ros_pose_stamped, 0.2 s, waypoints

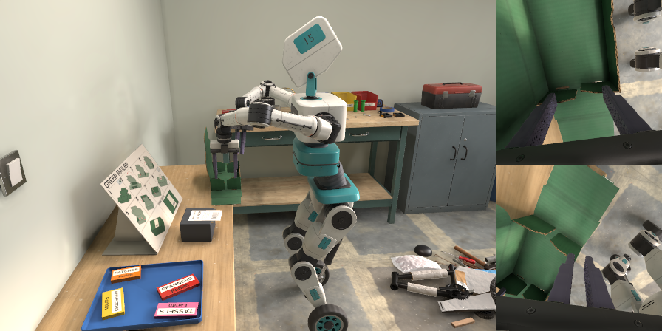R 406 -151 106, 9 29 -95, -90 -39 -21, 17. L 473 94 78, 1 0 -100, -100 0 -1, 78. Base. Camera 399 1593 698, -2 -93 -36, -100 3 -3
right_pose: {position: {x: 0.4060, y: -0.1509, z: 0.1058}, orientation: {x: -0.834, y: 0.530, z: 0.040, w: 0.148}}
right_gripper: {position: 0.0174}
left_pose: {position: {x: 0.4725, y: 0.0939, z: 0.0784}, orientation: {x: -0.708, y: 0.706, z: -0.004, w: 0.004}}
left_gripper: {position: 0.0776}
base: {forward: 0.0000, left: 0.0000, turn_left: 0.000}

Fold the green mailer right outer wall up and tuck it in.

right_pose: {position: {x: 0.4088, y: -0.1831, z: 0.1031}, orientation: {x: -0.870, y: 0.465, z: 0.009, w: 0.164}}
right_gripper: {position: 0.0134}
left_pose: {position: {x: 0.4734, y: 0.0941, z: 0.0702}, orientation: {x: -0.708, y: 0.706, z: 0.000, w: -0.001}}
left_gripper: {position: 0.0777}
